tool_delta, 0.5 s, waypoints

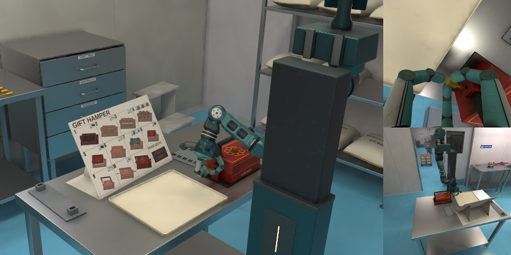R 94 885 1592, 7 99 9, 64 -12 76, 14, tips 0 -13 134, 14 8 135, -14 8 135. Base. Camera 936, 2 40 92, 100 -4 0

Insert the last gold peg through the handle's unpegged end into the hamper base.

R500506506500500500486t500500500i498499499m503499498 B500500500
